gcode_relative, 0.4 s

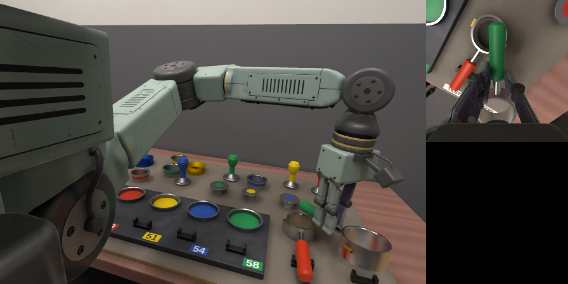R 520 -342 85, 4 2 -100, 62 -79 1, 23. Base. Camera 78 -225 336, 92 27 -27, 30 -95 6

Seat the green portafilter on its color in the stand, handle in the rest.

G91 G1 X-11.6 Y39.8 Z1.5 A0.5 B-0.5 C33.7 S13.3
